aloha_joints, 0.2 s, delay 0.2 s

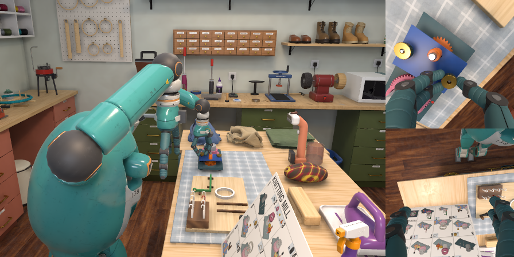R joints 119 88 -59 117 130 -112 -23, 307 -257 1218, 0 0 -100, 0 100 0, 126, tips 0 -75 146, 12 74 147, -12 74 147. L joints 69 109 -65 118 -78 75 -117, 351 438 960, 0 0 -100, -81 -58 0, 18, tips 0 19 145, 12 -16 147, -12 -16 146. Torso joints 468. Base. Camera 435 -990 1540, -9 95 -30, 100 9 1
[1.205, 1.898, -1.130, 2.063, -1.360, 1.308, -2.039, 0.14, 0.000, 0.019, 0.145, 0.012, -0.016, 0.147, -0.012, -0.016, 0.146, 2.069, 1.539, -1.022, 2.045, 2.271, -1.956, -0.406, 1.00, 0.000, -0.075, 0.146, 0.012, 0.074, 0.147, -0.012, 0.074, 0.147, 0.468, 0.000, 0.000, 0.000]

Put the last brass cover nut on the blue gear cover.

[1.189, 1.896, -1.092, 2.054, -1.349, 1.329, -1.255, 0.19, 0.000, 0.022, 0.145, 0.012, -0.019, 0.147, -0.012, -0.019, 0.146, 2.070, 1.539, -1.022, 2.045, 2.272, -1.956, -0.405, 1.00, 0.000, -0.075, 0.146, 0.012, 0.074, 0.147, -0.012, 0.074, 0.147, 0.468, 0.000, 0.000, 0.000]
